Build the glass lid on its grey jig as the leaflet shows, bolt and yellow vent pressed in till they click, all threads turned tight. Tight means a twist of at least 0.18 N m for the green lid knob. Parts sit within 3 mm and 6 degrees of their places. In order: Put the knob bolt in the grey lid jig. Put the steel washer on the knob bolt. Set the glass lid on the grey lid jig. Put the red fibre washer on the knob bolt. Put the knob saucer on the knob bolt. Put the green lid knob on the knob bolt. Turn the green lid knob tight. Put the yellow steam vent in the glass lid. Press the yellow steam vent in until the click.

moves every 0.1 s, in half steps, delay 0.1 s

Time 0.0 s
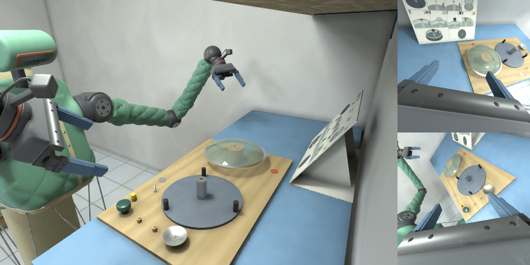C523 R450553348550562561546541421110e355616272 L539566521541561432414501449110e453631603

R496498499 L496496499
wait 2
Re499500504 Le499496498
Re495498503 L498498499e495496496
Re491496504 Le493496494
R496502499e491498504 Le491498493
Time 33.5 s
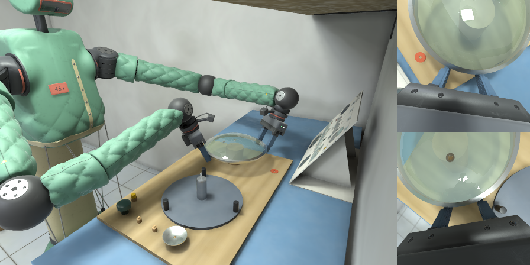C523 R504614452541591510526500403057e399585354 L561614467460591489474500597057e508570576

R498428479500496500500 L479428486499496502500
R493432460501490498500 L471434477499490502500
R480448432501482498500 L455450462500484500500
R472466407501478498500 L440468448500478500500
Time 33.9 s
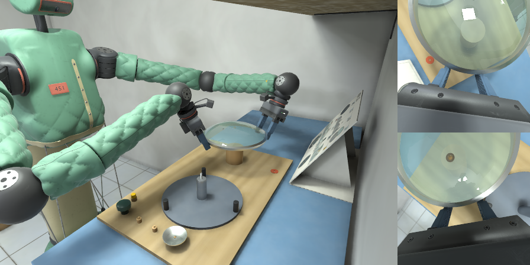C523 R502601446540591513531500405058e394578347 L558601464460591487468500595057e509567576

R469480391501474498500 L430480439498474501500
R467490389501472498500 L427490436498472501500
R469494391501472498500 L424496437499472502500
R470496392500472500500 L424496437499472502500
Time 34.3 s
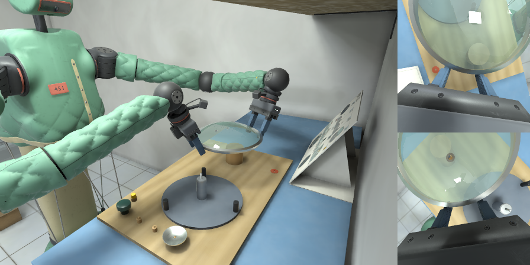C523 R495598423536591521550500413058e376576334 L546598453464591479450500586057e508570576

R472494392501472498500 L423496434499472502500
R472494392501472498500 L422496432499472502500
R472494394501472498500 L420494429499474502500
R475496397501472498500 L420496429498474501500
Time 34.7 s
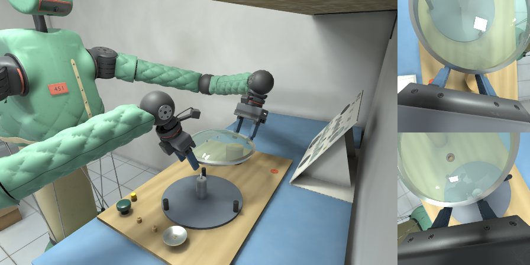C523 R489598400531591529567500426058e360573326 L532598440469591472432500573057e508572573

R477504404500474500500 L424502432498474501500
R480512415500476500500 L428512438498476501500
R486526440501482498500 L445526453498484499500
R491538464501490498500 L461538468500490500500
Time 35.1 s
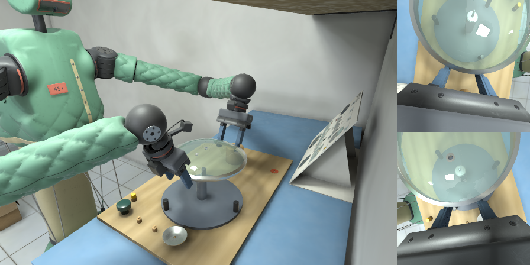C523 R484601380525591534580501441057e351573323 L519601428476591466419500559057e508576568

R498548485500496500500 L476548481499496502500
R501548498 L486548490
R503540505 L491542495
R502528507499500498500 L491530495
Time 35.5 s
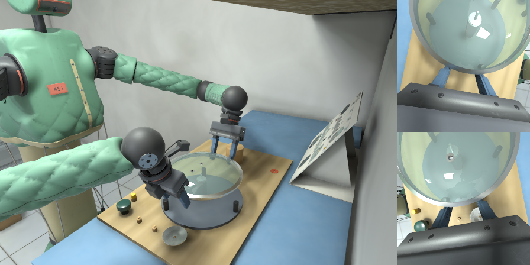C523 R483612376523591535583501444057e348577324 L516611425477591465417500556057e506581567

R502512507 L493512496
hold
hold
hold
hold
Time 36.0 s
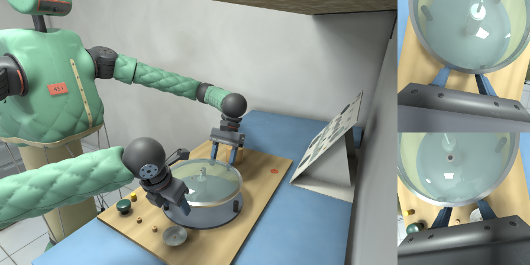C523 R483615376523591535583500444057e348578324 L516614425477591465417500556057e506582568

hold
R502498509 L492498498
R501502511 L492502498
R501502511 L492504498
R502502509 L494504498
R502502507e515502504 L493504496
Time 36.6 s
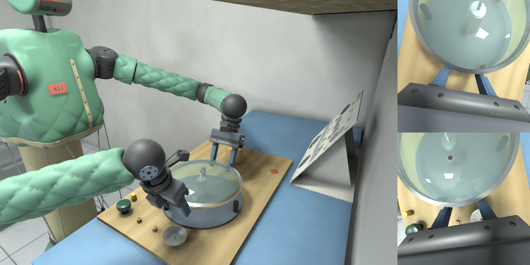C523 R482616376524591535583500444057e348579324 L516616425477591465417500556057e506583568

R502502507 L493504496e502502486
Le502500486
hold
hold
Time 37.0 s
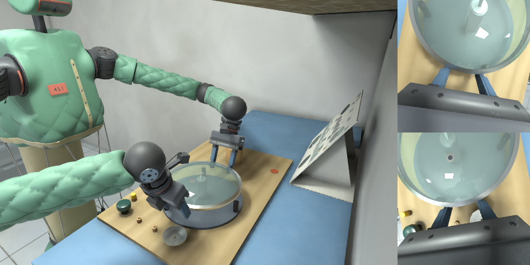C523 R482617376524591535583500444057e348578324 L516617425477591465417500556057e506582568

hold
R504500509 L495500496
R504506509 L495506496
R502510509 L493510496
R502508507 L493512496
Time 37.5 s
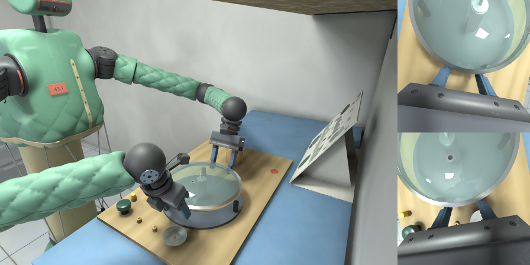C523 R483619376524591535583500444057e347579324 L516618425477591465417500556057e506583568

R502506507 L493508496
R504502509 L495504496
R504498509 L495500496
hold
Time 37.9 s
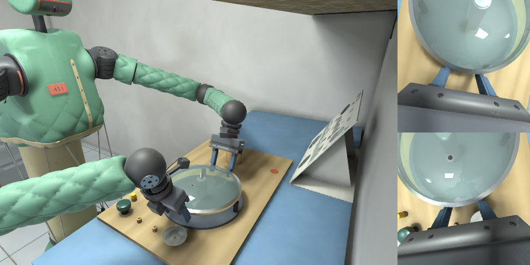C523 R483621376524591535583500444057e347580324 L516621425477591465417500556057e505584568

R500496506 L494496498
R499496504 L498496501
R496496499 L501496504
R495496496 L502496507
L502496507
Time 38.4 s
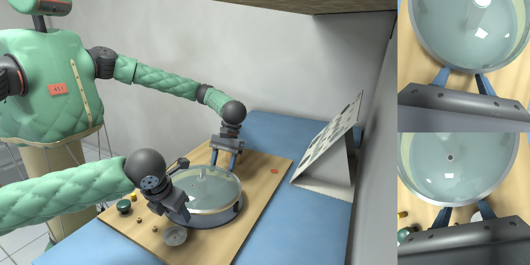C523 R482621376524591535583500444057e347580324 L516621426476591465417500556057e505584569

hold
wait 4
L499498502
R499496504 L501498502
hold
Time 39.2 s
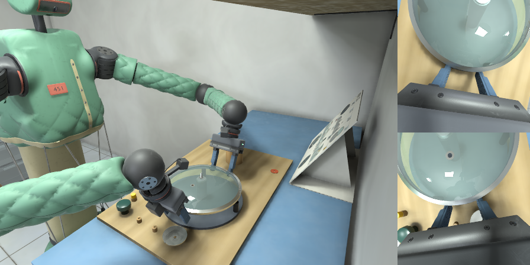C523 R482621376524591535583500444057e346580324 L516621426476591465418500557057e505584569

hold
L498496501
R498494499 L498494501
R495484496 L501486504
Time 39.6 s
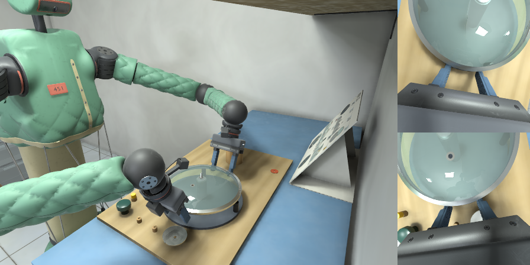C523 R482621376524591535583500444057e347580324 L516621426476591465418500557057e505584569

R490470491 L506474510
R485446481 L512458516500496500500
R480426476 L520452518502488501497
R480408474 L533464516504472501500
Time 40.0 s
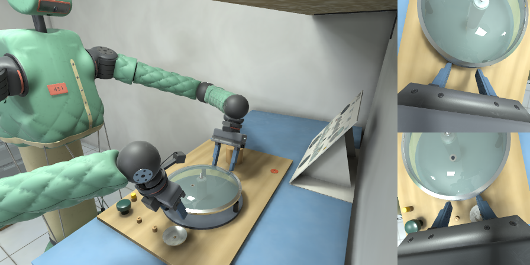C523 R479611372524591535583500444057e344575322 L519614429477591465415500553054e506580571

R483404479500502500500 L546482513506458502500
R488404484500506500500 L561494511508442500500
R488416482499512502507 L571498512510432501496
R479444465499530504500 L579500514512424503500
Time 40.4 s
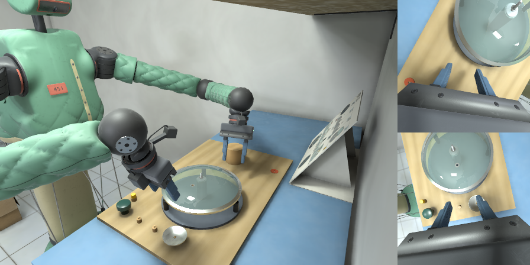C523 R477592368525591534580500440058e342567320 L531612431491593464401496517050e507578573

R468476445496548505513 L582498517512418503500
R458492430496558507500 L584496518514416502500
R455496425496564507507 L584496518514416502496
R458500428496562507500 L580498519512420501500
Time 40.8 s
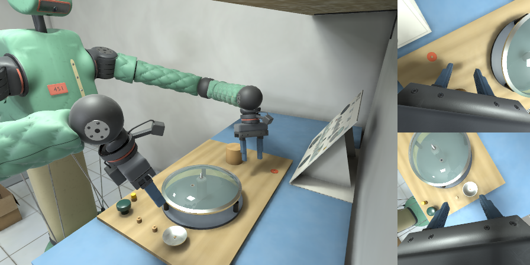C523 R469589354532593520551501414078e330563317 L549612434508596472409495458046e508575570

R462504435496556505500e464486494 L572500518512424501500
R477516456496540505500 L562498516510436501500
R493528475497524503500 L552500515508448500500
R504532493498512501500 L539516509506464500500
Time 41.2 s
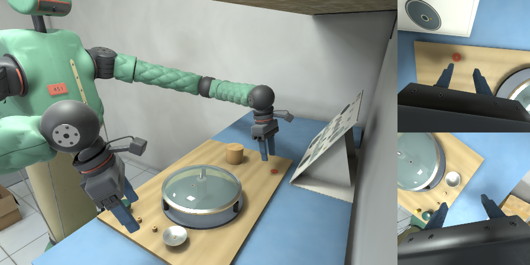C523 R464593344533594508522501403078e323562316 L563612438517598485439499421046e509573564

R506528500 L528530504504476501500
R503514503 L514532502502488501500
L506526502
L500514500
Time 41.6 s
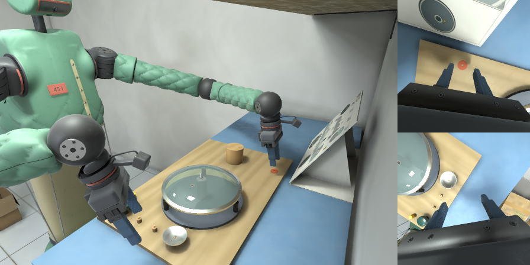C523 R465598343533594507520500402078e323563316 L567619437518598489448500414046e509575561

L499502502
hold
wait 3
R501496504
hold
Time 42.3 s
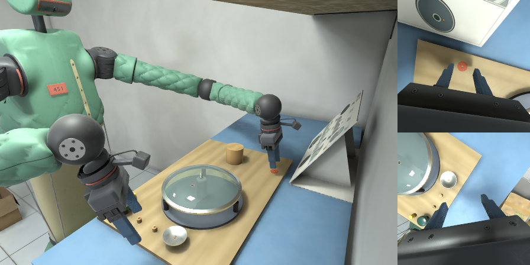C523 R465597343533594507520500402078e323563316 L567620437518598489448500414046e509575561

hold
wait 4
L501506502
L503516503
L506526502
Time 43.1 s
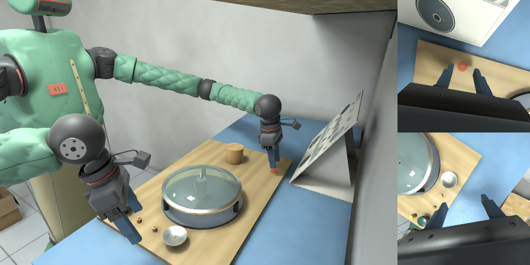C523 R465597343533594507520500402078e324563316 L568621437518598489448500414046e509576560

L506528500
L504522499
L502514501
L501506502
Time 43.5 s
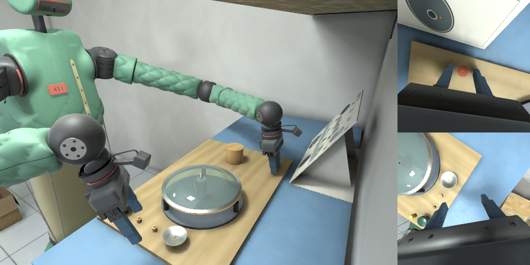C523 R465597343533594507520500402078e324563316 L569627437518598489448500414046e508578559

hold
L499500504500500500460
L499500502500500500460
L499500502500500500460
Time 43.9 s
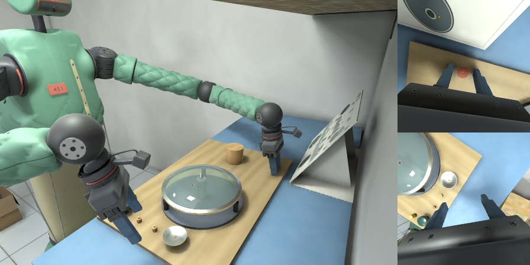C523 R465597343533594507520500402078e324563316 L569627437518598489448500414030e508578559

L499500504500500500470
hold
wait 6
L499488504
L497472503
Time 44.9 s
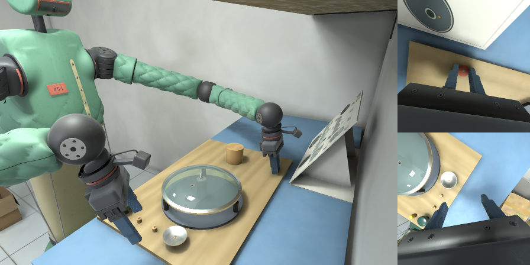C523 R465597343533594507520500402078e324563316 L569627437518598489448500414025e508578560

L496446501
L492426500
L482410497
L471408492500502500500
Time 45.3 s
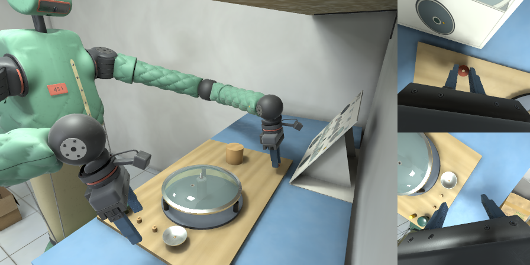C523 R465597343533594507520500402078e324563316 L568615437518598489448500414025e510573560

L457414482
L441424473500502500500
L424438462500502500500
L409450453500504500500
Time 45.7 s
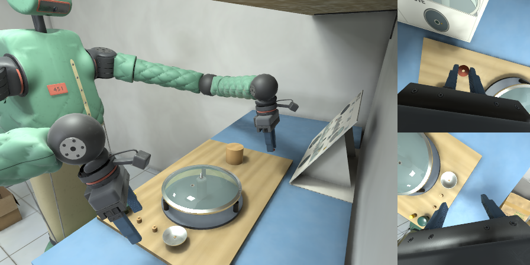C523 R465597343533594507520500402078e324563316 L558599432518598489447500415025e511568557

L398470448500504500500
L395486445499504502500
L393494445499504502500
L394496443499506502500
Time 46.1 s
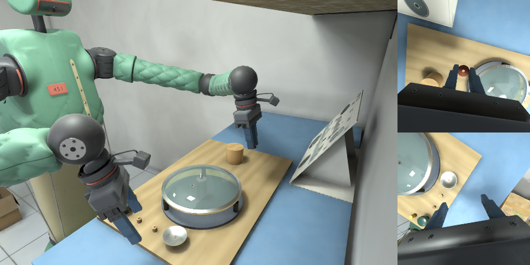C523 R465597343533594507520500402078e324563316 L537594420518598488445500417025e511568548

L397498446
L393498445500504500500
L395498445500504500500
L398500448500504500500
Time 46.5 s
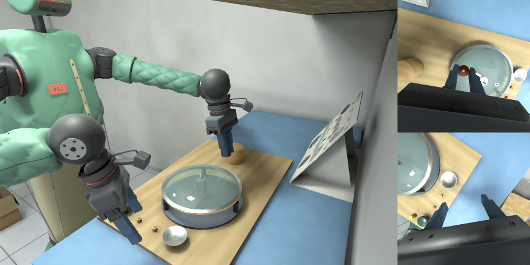C523 R465597343533594507520500402078e324563316 L515594408518598488442500418025e509570536

L422516461500504500500
L447530475
L476534489
L492526500
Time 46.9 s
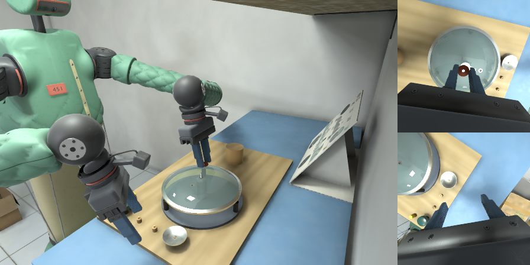C523 R465597343533594507520500402078e324563316 L500598400517598488441501420025e507574529

L499514504
hold
hold
hold
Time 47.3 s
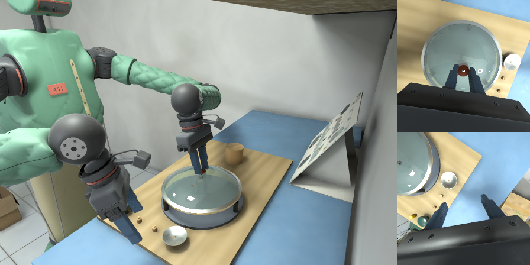C523 R465597343533594507520500402078e324563316 L500601400517598488441500420025e507575529

hold
hold
hold
L501496504
hold
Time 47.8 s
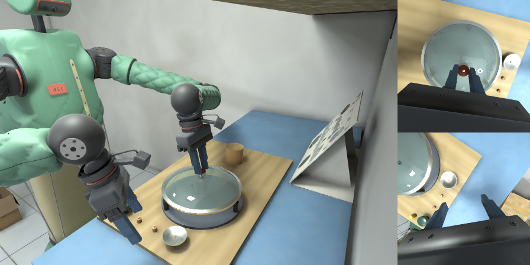C523 R465597343533594507520500402078e324563316 L500601400517598488441500420025e507575529

hold
hold
L499498502
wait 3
L499500502
L498504501
L498506501
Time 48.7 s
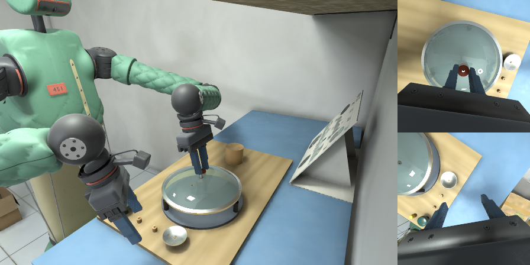C523 R465597343533594507520500402078e324563316 L500602400517598488441500420025e507575529

L499506502
L499504504
L499504504
hold
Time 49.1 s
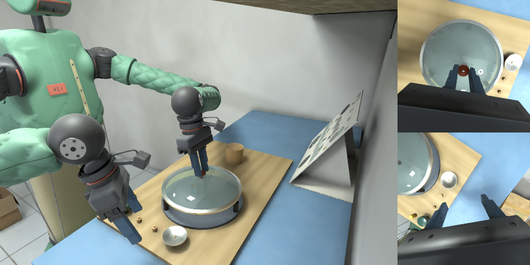C523 R465597343533594507520500402078e324563316 L500604400517598488441500420025e507576529

hold
hold
L499504502
L499510502
L499512504
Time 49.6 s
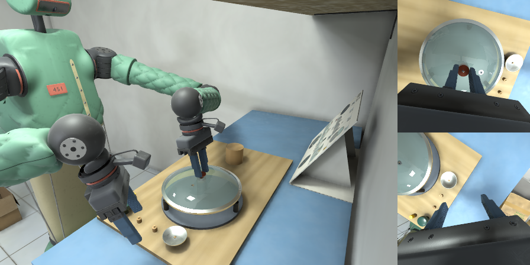C523 R465597343533594507520500402078e324563316 L500605400517598488441500420025e507577529

L499508504
hold
L499498502500500500513
hold
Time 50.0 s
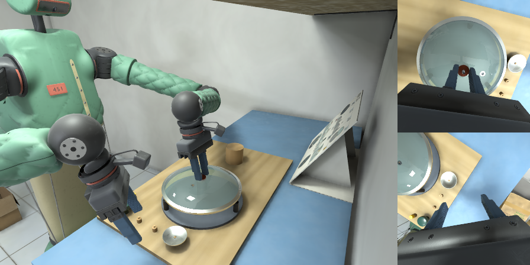C523 R465597343533594507520500402078e324563316 L500607400517598488441500420025e507578530

hold
hold
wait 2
R506500510 L499486504
R513506518 L499472504
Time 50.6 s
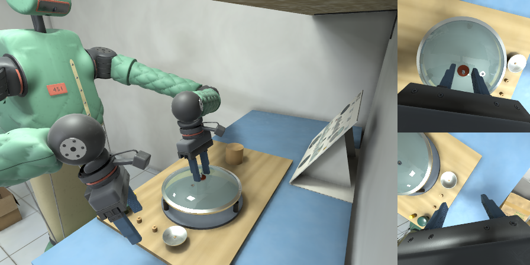C523 R465597343533594507520500402078e324563316 L500607400517598488441501420038e507577530

R526514534 L498448508
R536524548 L499430512
R544536558 L502414523498500499500
R546546559 L504414537498498499503e519432520
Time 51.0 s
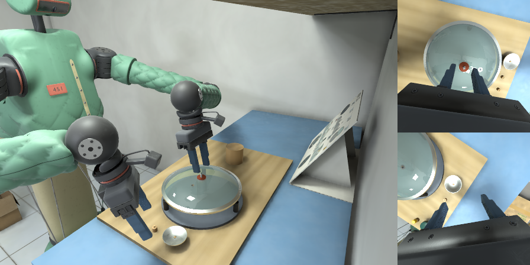C523 R471602351533594507520500402078e333567318 L500595402517598488441500420038e508571530

R537552546 L509420557498496499500e521428541
R525552528 L516428575499496498504
R513538514 L521452593499496498500
R507526506 L529466604497494497500
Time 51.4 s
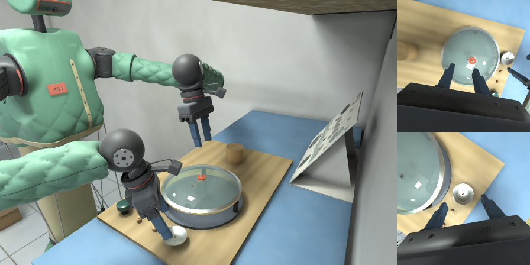C523 R479613359533594507520500402078e339573320 L502580414519597487442500418042e512560544

R501510502 L530484613497494497500
L534494616499494498504
R499496502 L533498618499494498500
L534498616499492496500
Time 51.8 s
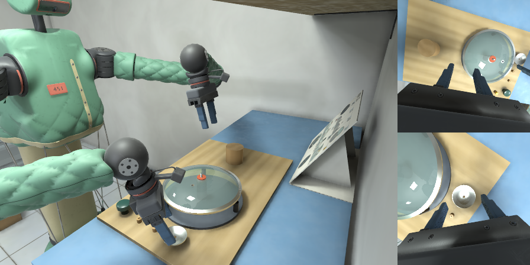C523 R479616359533594507520500402078e339573321 L509577437522597486446500416046e512559569

L532498615497492495500
L532498613497494497504
L532498613499494498500
L531502609499494496500
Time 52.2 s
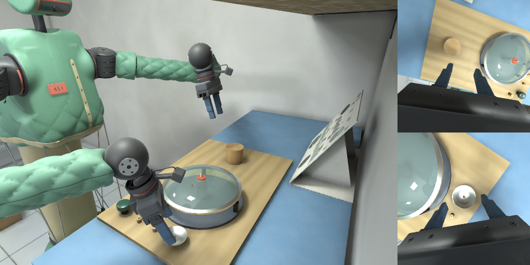C523 R479616359533594507520500402078e339573321 L516577461525596485450499413050e506558594

L528516579499494498500
L524530548e481504546
L516534517
L510526503501500498500
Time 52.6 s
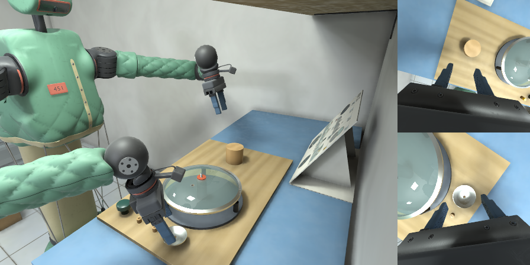C523 R479616359533594507520500402078e340574321 L522582476527595485453499412050e501558607

L501512498
L498502499
hold
hold
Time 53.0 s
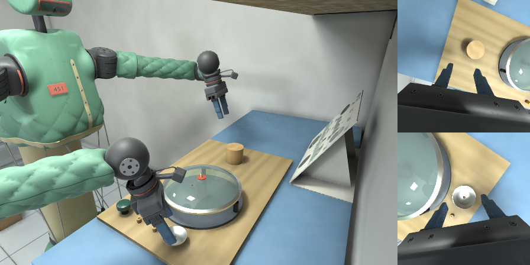C523 R479616359533594507520500402078e340574321 L523585476528595485453500412050e501559607

hold
hold
R498498499 L496496499
R497498497 L495496496
hold
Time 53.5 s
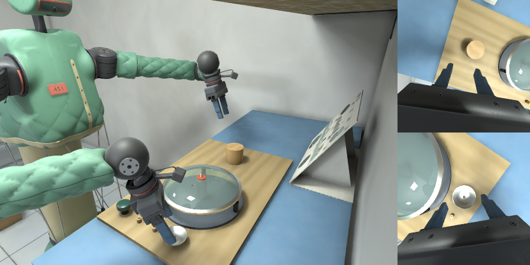C523 R479616359533594507520500402078e339574321 L523585476528595485453500412050e501559607

R496498499
hold
hold
R501506502
R506514502
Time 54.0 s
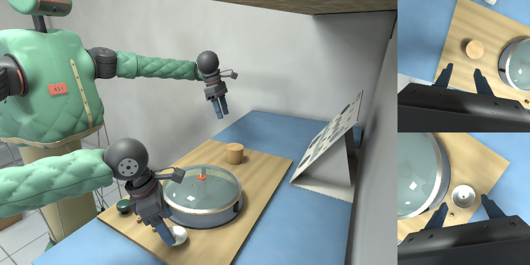C523 R479616359533594507520500402078e339574321 L523585475528595485453500412050e501559607

R510522503
R510526503
R507524504
R504514501500500500500
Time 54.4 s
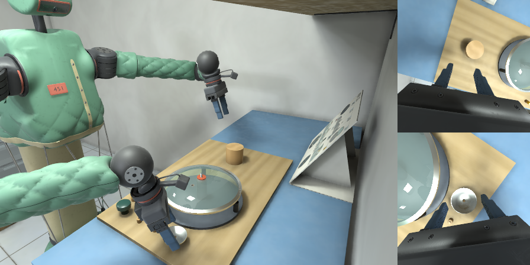C523 R482622359533594507520500402078e341577322 L523585475528595485453500412050e501559607

hold
hold
R498496499500500500460
R498498499500500500460
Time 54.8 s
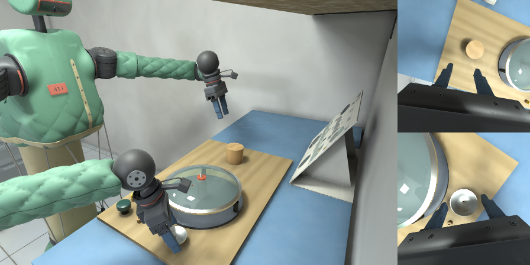C523 R482623359533594507520500402077e342577322 L523585475528595485453500412050e501559607

R498498501500500500460
R498498501500500500460
R498498501500500500490
R498498499500500500490
R498498499500500500490
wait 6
R498484499
